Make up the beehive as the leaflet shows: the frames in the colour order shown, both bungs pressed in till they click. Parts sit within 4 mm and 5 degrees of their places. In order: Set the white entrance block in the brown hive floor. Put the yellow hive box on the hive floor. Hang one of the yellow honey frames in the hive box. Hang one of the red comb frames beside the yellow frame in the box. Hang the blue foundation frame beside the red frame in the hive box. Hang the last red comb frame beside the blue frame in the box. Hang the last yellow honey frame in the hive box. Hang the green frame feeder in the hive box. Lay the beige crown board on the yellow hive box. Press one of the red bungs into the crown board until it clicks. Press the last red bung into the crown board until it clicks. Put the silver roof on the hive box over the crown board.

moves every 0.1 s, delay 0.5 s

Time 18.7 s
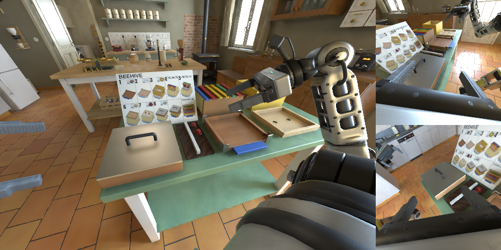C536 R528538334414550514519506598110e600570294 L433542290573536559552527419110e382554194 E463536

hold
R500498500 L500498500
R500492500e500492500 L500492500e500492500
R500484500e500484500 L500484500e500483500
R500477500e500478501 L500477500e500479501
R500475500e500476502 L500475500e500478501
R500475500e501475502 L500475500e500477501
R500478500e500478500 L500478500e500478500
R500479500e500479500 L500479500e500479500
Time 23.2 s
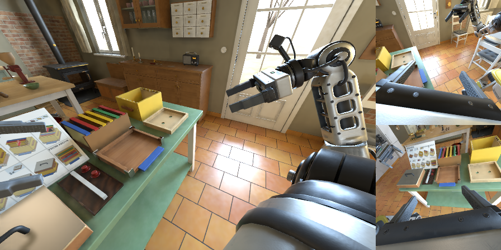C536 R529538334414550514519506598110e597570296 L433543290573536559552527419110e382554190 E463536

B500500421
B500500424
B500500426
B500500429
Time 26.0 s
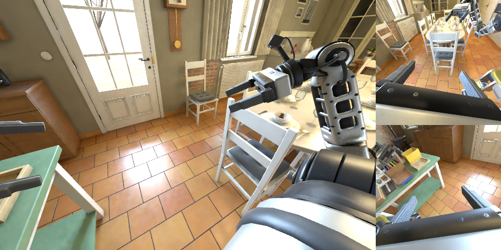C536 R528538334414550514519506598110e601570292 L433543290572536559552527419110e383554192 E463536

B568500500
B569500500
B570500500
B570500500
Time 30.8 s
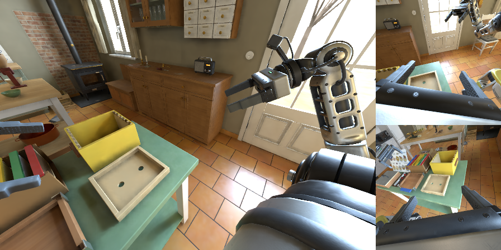C536 R528538334414550513519506598110e602570291 L433543290572536559552527419110e381554197 E463536

B500500563
B500500559
B500500553
R501500500 B500500548
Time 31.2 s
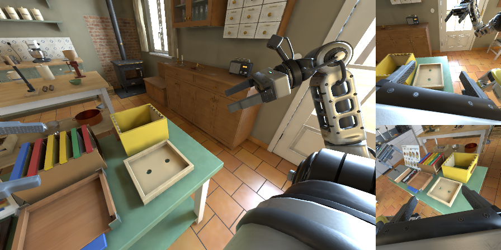C536 R528538334414550513519506598110e602570291 L433543290572536559552527419110e381554196 E463536

B500500543
B500500538
L501500501 B500500533
B500500527
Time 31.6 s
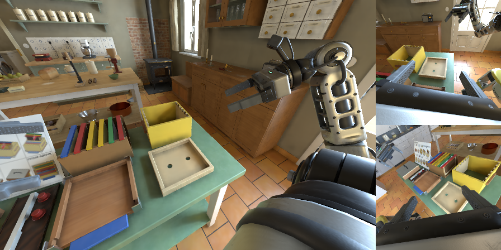C536 R528538334414550513519506598110e601570292 L433543290572536559552527419110e381554196 E463536

R501500500 B500500521
B500500514
B500500508
hold
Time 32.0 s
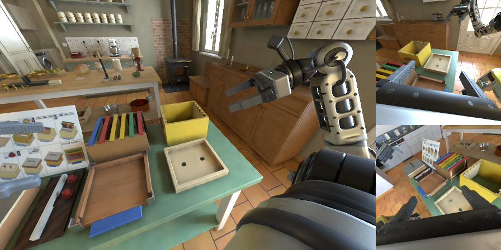C536 R528538334414550514519506598110e601570293 L433543290572536559552527419110e381554195 E463536

hold
hold
E511503
E537508
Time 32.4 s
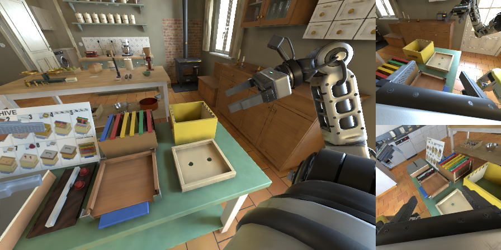C536 R528538334414550514519506598110e600570293 L433543290573536559552527419110e382554194 E463536

E571516
E601522
E620527
E623527
E610525
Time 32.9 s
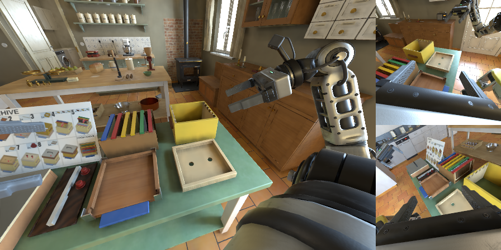C536 R529538334415550514520506598110e600570293 L433542291573536558552527419110e381554195 E463536

E581518
hold
hold
hold
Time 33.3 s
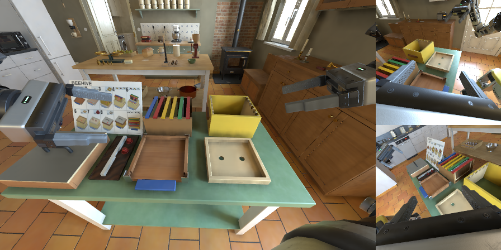C541 R566537317426550545554506584110e617568252 L461541311589536528518527405110e377552241 E485541

hold
hold
hold
hold
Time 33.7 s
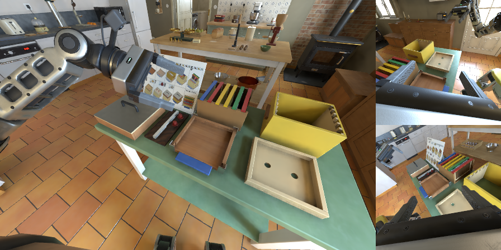C546 R593535287448550569581506558110e617567208 L494539320593536492482527405110e390550286 E507545

hold
L500500501501500500500
L500501504502499500500
L501502507504498500500
L501503510506497500500
L500503514508496501500
L500504517510495501500
L500504520511494501500
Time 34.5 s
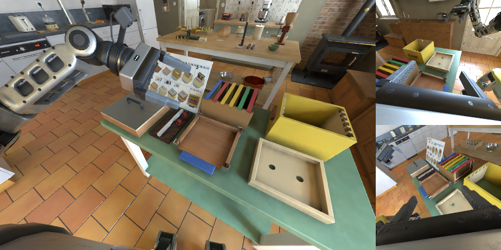C546 R596535283450550571584506554110e616566203 L498539321593536489478527406110e393550291 E509546

L499504522513494501500
L498503525516493502500
L498503528518493502500
L497501530519493503500
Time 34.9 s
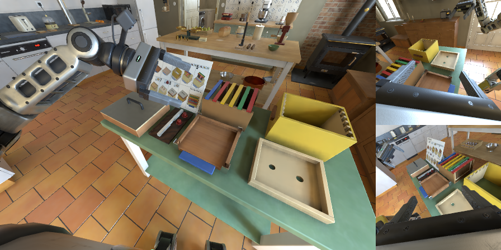C546 R596535283450550571584506554110e616566203 L498540325593537496482535408110e393550291 E509546

L495500531521492504500
L494497531524492504500
L493495532525492505500
L492493532526492506500
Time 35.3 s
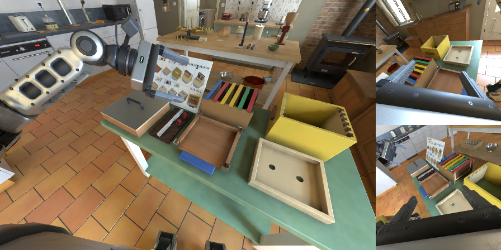C546 R596535283450550571584506554110e616566203 L498542335592538512489553416110e393550291 E509546

L491490531528492506500
L490488530530493507500
L490486527532493509500
L491483524533493511500
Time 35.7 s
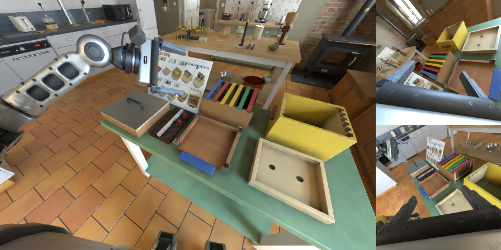C546 R596535283450550571584506554110e616566203 L496541348587535534494577437110e393550291 E509546

L492480521534494512500
L493479517535495513500e502502501
L495478512535495515500e501501501
L497478507536495516500e502502501
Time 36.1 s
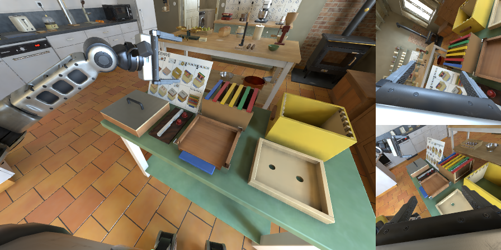C546 R596535283450550571584506554110e616566203 L492537362579523556491596473110e394551292 E509546

L500479503537496517500e502502501
L503482498537497519500
L506485494537498521500
L509489491537498522500
